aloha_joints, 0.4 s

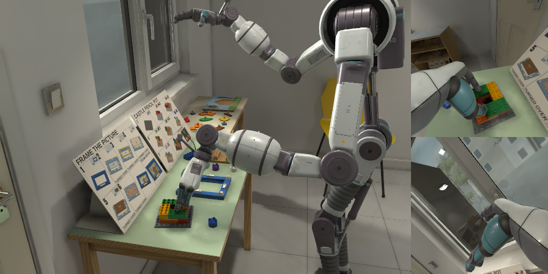R joints 54 20 -11 92 74 -55 43, 820 -82 1348, 7 98 -21, 98 -3 19, 119, tips 21 -14 152, 30 130 154, 6 130 155. L joints 1 28 14 105 -9 -93 111, 476 631 805, 36 10 -93, 39 -92 5, 24, tips 22 -27 153, 24 -87 154, 9 -55 92. Torso joints 558. Camera -133 1556 1510, 44 -81 -38, -89 -46 -3
[0.023, 0.486, 0.237, 1.827, -0.158, -1.621, 1.931, 0.20, 0.022, -0.027, 0.153, 0.024, -0.087, 0.154, 0.009, -0.055, 0.092, 0.949, 0.352, -0.195, 1.609, 1.294, -0.960, 0.750, 1.00, 0.021, -0.014, 0.152, 0.030, 0.130, 0.154, 0.006, 0.130, 0.155, 0.558]

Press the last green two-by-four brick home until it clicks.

[0.031, 0.482, 0.248, 1.832, -0.136, -1.628, 1.919, 0.22, 0.022, -0.027, 0.153, 0.021, -0.093, 0.155, 0.009, -0.054, 0.093, 0.959, 0.351, -0.197, 1.613, 1.289, -0.962, 0.757, 1.00, 0.021, -0.014, 0.152, 0.030, 0.130, 0.154, 0.006, 0.130, 0.155, 0.556]
